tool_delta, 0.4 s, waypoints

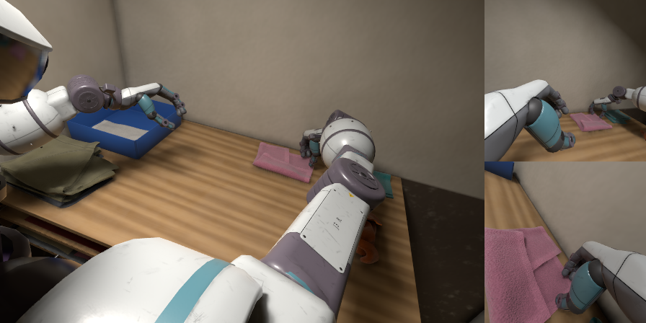R 328 650 958, 4 100 3, -23 -2 97, 42, tips 21 27 153, 30 89 154, 6 89 154. L -176 432 812, 74 67 -3, -33 33 -88, 45, tips 22 -25 154, 30 -91 154, 6 -91 154. Base. Camera 683, 5 58 81, 100 -9 0

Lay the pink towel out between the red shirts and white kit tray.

R501500512500500500499t500499500i500499500m500500500 L500500500500500500499t500500500i500500500m500500500 B500500500
